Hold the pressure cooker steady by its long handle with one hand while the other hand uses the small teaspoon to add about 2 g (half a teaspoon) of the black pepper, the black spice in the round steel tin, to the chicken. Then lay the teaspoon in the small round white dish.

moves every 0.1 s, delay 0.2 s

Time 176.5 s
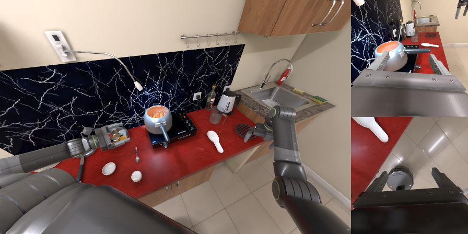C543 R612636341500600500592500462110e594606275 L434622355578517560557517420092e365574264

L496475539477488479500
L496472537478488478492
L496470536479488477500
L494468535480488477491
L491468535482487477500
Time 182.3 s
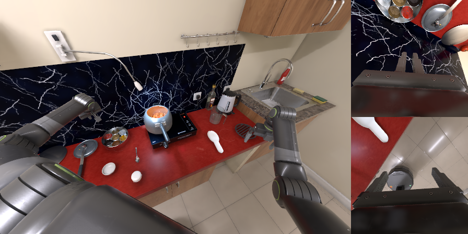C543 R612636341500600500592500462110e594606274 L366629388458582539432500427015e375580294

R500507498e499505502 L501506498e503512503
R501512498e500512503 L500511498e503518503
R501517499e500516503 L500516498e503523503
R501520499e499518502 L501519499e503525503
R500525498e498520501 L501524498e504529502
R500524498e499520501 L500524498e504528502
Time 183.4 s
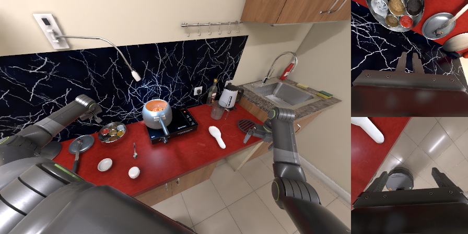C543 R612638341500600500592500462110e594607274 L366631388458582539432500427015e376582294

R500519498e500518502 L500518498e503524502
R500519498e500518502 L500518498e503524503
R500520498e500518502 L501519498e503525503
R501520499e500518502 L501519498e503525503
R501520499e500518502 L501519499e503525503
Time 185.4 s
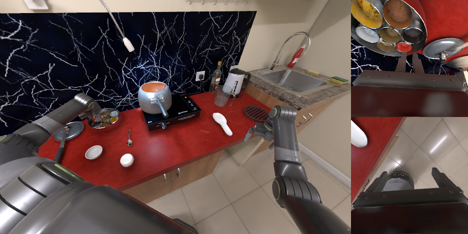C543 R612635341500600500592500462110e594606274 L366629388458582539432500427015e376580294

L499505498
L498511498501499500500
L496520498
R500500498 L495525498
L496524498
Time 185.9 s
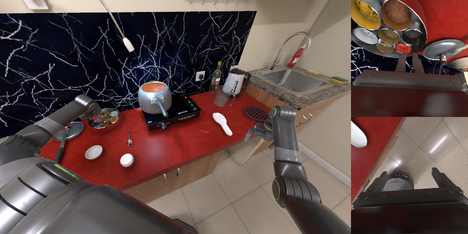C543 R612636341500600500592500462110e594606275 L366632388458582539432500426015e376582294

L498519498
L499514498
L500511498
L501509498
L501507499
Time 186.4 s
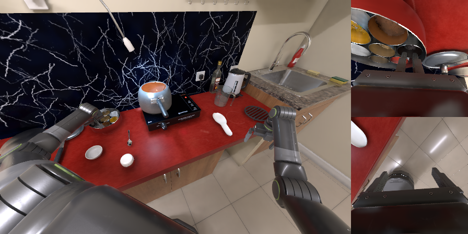C543 R612636341500600500592500462110e594606274 L364644388458582539433500426015e380590293

hold
L500500498500500501530
hold
hold
hold
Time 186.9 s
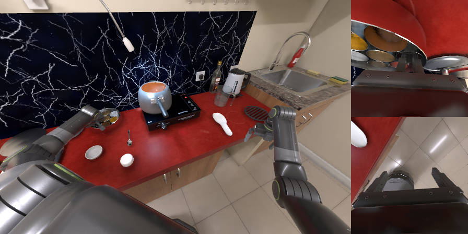C543 R612636341500600500592500462110e594606274 L364647388458582539433500426015e381593293

hold
hold
hold
hold
hold
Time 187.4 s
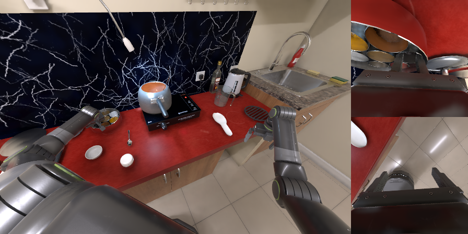C543 R612636341500600500592500462110e594606274 L364648388457582539433500426029e381593293

hold
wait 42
L500492499
L500484499
L501478498
L502475498
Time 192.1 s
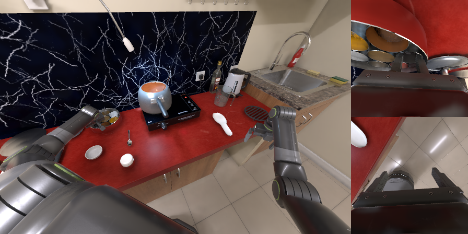C543 R612636341500600500592500462110e594606274 L364647388457582539433500426030e381592293

L503469499
L508466499499499498500
L526471496496493493500
L546479493494487487500
L556486492491486481500
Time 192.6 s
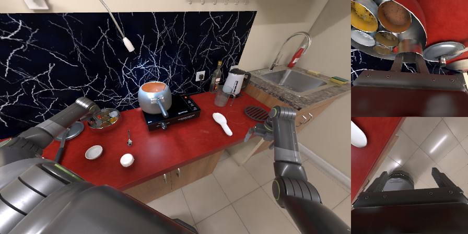C543 R612636341500600500592500462110e594606274 L365632388458582538433500426030e376582294

L559491491490488477500
L559499490488494474500
L559506488487500473500
L559512483486501473500
L560515479485498474500
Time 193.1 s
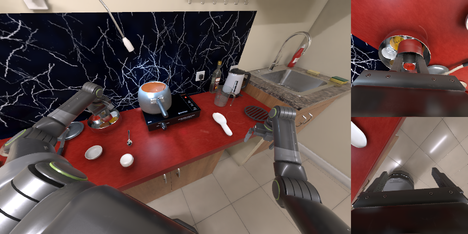C543 R612636341500600500592500462110e594606274 L390626384480596518450506414030e383583304

L560513477484494476500
L558510478484492478500
L547509483485494479500
L535509488487497480500
L520507493490499482500
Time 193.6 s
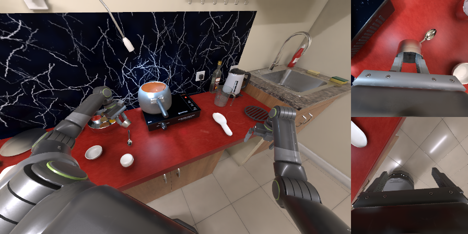C543 R612636341500600500592500462110e594606274 L426633374532594489459503409030e391593309

L509505497493500484500
L503502498495500486500
L500500498497500489500
hold
L500499499
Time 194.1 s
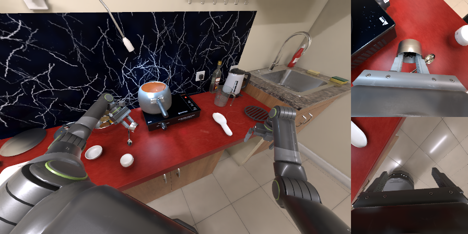C543 R612636341500600500592500462110e594606274 L436637371560576475462500408030e397598311

L500499499
L499500499
L499499498500499501500
L499498498501499503500
L500497498504500509500
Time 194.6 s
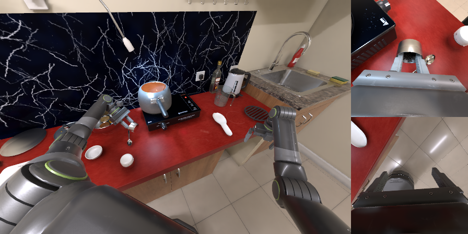C543 R612636341500600500592500462110e594606274 L435637371564573474462500408030e398598312

L501496498507502516500
L495494496511504520500
L487493494514505522500
L477493491515506524500
L470494490515506525500
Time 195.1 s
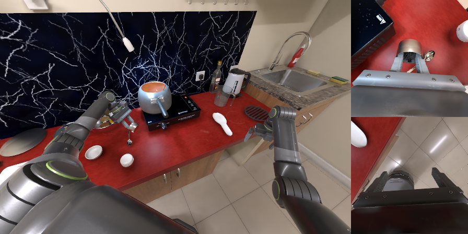C543 R612636341500600500592500462110e594606274 L435636371549584479460501408030e395597309

L472497493516509523500
L476501497516513522500
L477505500515514522500
L477508502515514522500
L476510500516515522500
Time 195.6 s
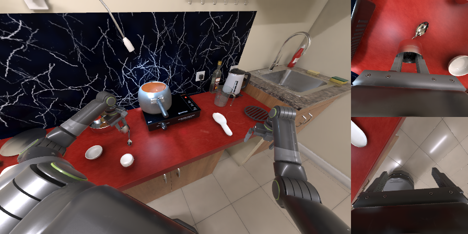C543 R612636341500600500592500462110e594606274 L420635368502600507443506418030e385593300

L475510497516515521500
L475510494515515518500
L479511493514515513500
L488515495509510507500
L496518498504504503500
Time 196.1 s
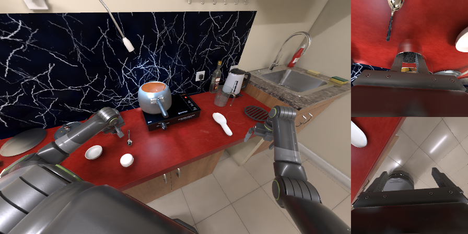C543 R612636341500600500592500462110e594606274 L407641367470587539421501439030e381598286

L500514499
L501508499
L500503499
L500500498500499500490
L500500498500499499490
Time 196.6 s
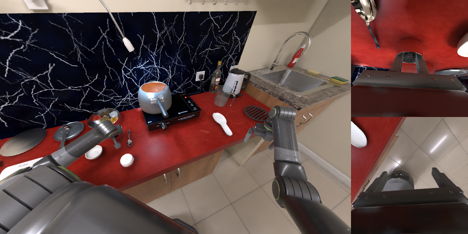C543 R612636341500600500592500462110e594606275 L404648367469581549416500446030e381603278

L500500499500500499490
hold
hold
L500499499500500500495
hold
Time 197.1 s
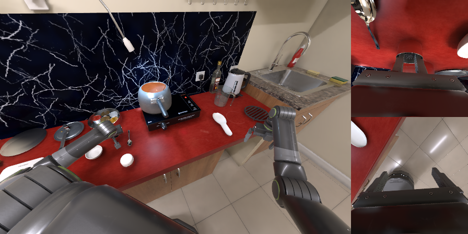C543 R612636341500600500592500462110e594606275 L404649367469582549416500446020e381603278

hold
hold
hold
hold
hold
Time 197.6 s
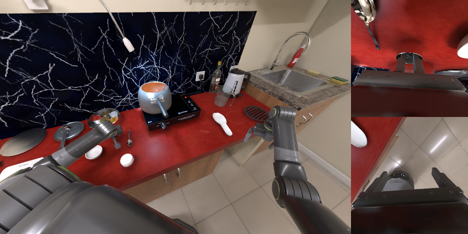C543 R612636341500600500592500462110e594606275 L404649367469582549416500446017e381603278

hold
L501494499
L501487499
L502477499499500500500
L506472499497501499506
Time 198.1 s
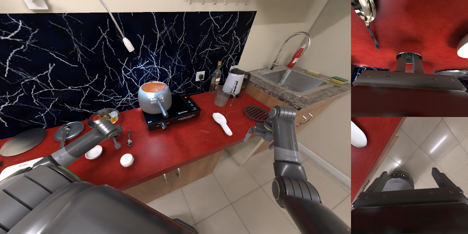C543 R612636341500600500592500462110e594606275 L404648367469582549416500446015e380602278

L521481501490504493500
L535494502482506488509
L539502504478507489500
L536506504479507491508
L527504503486506493500
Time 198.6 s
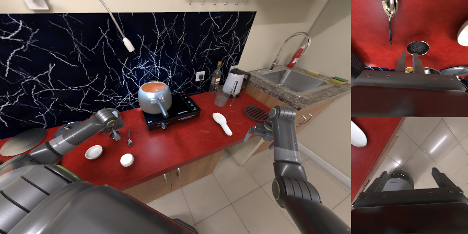C543 R612636341500600500592500462110e594606275 L410639367477588540414501449015e380596289

L517502500493504496500
L507500498
hold
L500499499500500500500
hold
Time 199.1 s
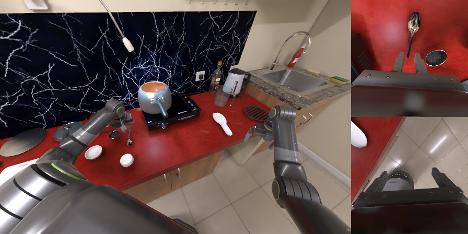C543 R612636341500600500592500462110e594606274 L425641369492598516409500459025e392604299

L501500499500500500497
L501505498500501500500
L500511497500503499493
L500518495500504499500
L501522495500505500500
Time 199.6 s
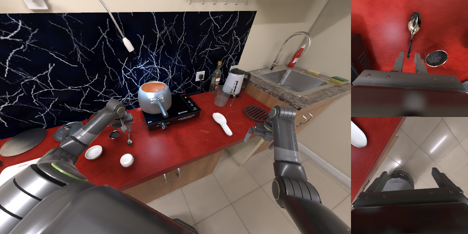C543 R612636341500600500592500462110e594606274 L425643369493598516409500459025e392605299

L501519496500504500500
L501513498
L501508498
L500505498
hold
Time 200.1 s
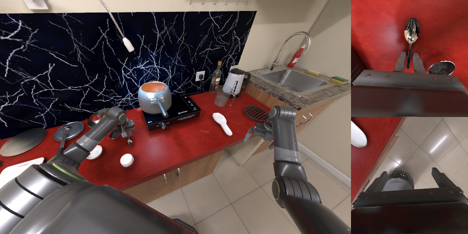C543 R612636341500600500592500462110e594606274 L425652368495599516406500466018e394610294

hold
hold
L500502499500500500481
R500499499
hold
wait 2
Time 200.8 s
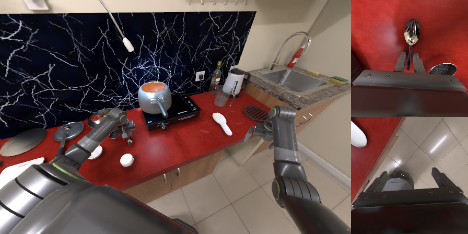C543 R612636341500600500592500462110e594606275 L425654368494598516406500466018e395611294

hold
hold
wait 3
L501495499
L501486499
L500474500500502501500
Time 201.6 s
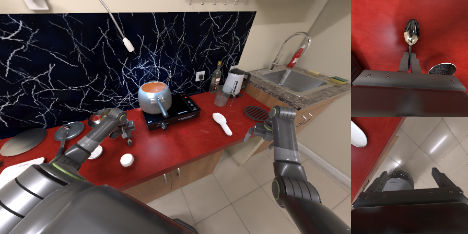C543 R612636341500600500592500462110e594606275 L425654368494598516406500466006e395611295

L500468501500507502500
L501475506500517504500
L503486510499527506500
L504493512498532506500
L504497512498534504500
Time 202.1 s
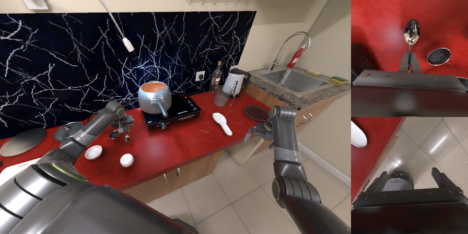C543 R612636341500600500592500462110e594606275 L425642369493598517402497478006e392605298

L504498512498534503500
L504498512498534502500
L502497511498535502500
L500497512498535501500
L498497512498534501500
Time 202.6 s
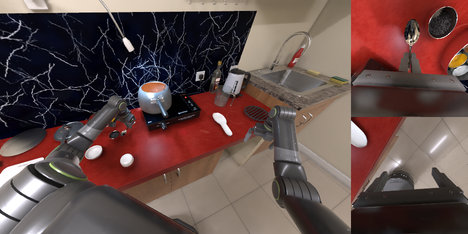C543 R612636341500600500592500462110e594606274 L427641376497599516409491541006e396605304

L498497511498534501500
L499498509498535500500
L500499507497535498500
L500501506497534497500
L500502506497534497500
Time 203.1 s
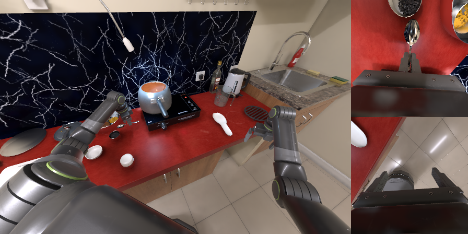C543 R612636341500600500592500462110e594606274 L426640383505599511454493588006e399602309

L500501505497534496500
L499501503498534496500
L496502503499535497500
L493502502500535498500
L491502502500535499500
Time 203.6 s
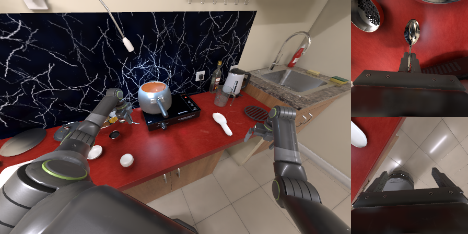C543 R612636341500600500592500462110e594606274 L426641387516599498516500599006e404599316

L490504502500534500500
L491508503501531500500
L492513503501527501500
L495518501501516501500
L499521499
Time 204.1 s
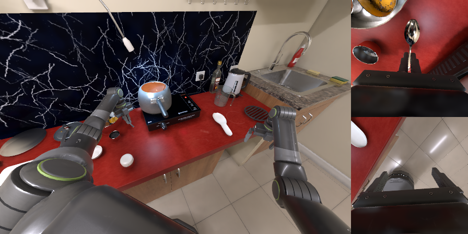C543 R612636341500600500592500462110e594606274 L421645389513598487572499569006e410597322

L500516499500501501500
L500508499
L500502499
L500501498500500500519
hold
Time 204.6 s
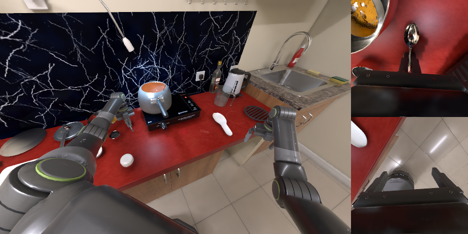C543 R612636341500600500592500462110e594606274 L420654390510598486582500558005e414599324

hold
hold
hold
L503501499
hold
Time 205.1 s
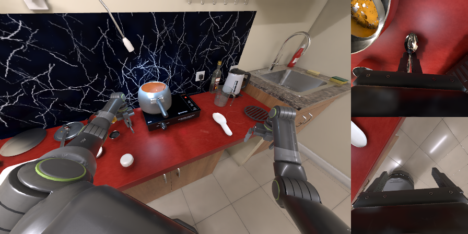C543 R612636341500600500592500462110e594606275 L419654390510598485582501558016e414598324

R501500499 L503501499
hold
hold
R494498502501499502500 L503495499
R485497506501497505495 L503487499
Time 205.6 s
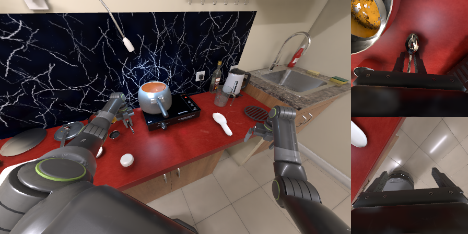C543 R612636341500600500592500462110e594606275 L419654390510598485582501558023e414598324

R471495511501494509500 L500476499502500502500
R459492515501492512491 L499472497505501506500
R450490517502490515500 L499483497509502514500
R444489518502489518487 L498494498514501521500
R443488518501489520500 L503494501519500522500
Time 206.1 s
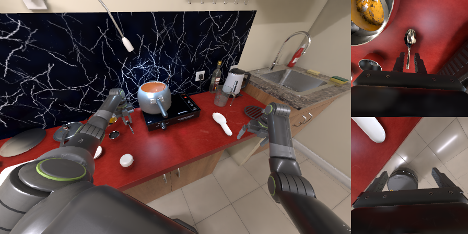C543 R600634346488599500594512469110e590604278 L420645390506599489582502557024e411598322

R443487516501489520495 L505489504523500521500
R442485513502490520500 L502493501525500520500
R442483512502492521496 L499499497526501518500
R442482511502493521500 L499498496528503513500
R442482510502494520496 L500494496528504509500
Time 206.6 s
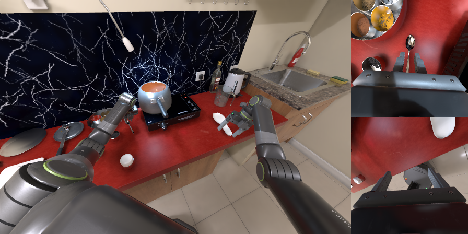C543 R568628355453588497588546489092e581597287 L420642391467591525579512560024e411611311

R443481507502495520500 L501493496521504506500
R444479506502496520496 L500495497514503504500
R444478506501496520500 L500497498
R444477505501497520495 L500499499502500501500
R445476503502498520500
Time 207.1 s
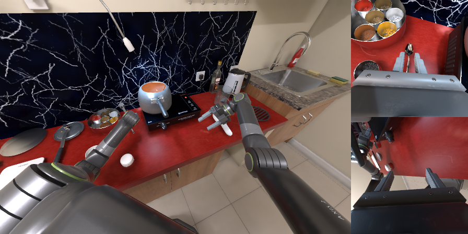C543 R537618361424565492565576500080e572590293 L420640389456566561581500558024e409622294

R447475502503498519496
R451475501504499518500 L501498498
R457477500504500516500
R469483499503500512500
R481490499502500507500
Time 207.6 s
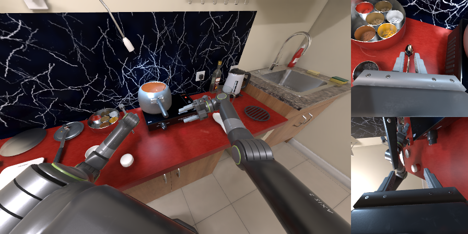C543 R507605364406534490533594505071e560585296 L420640389456564562581500558024e410623293

R492495498
R499497497500500501500
R501499496
hold
hold
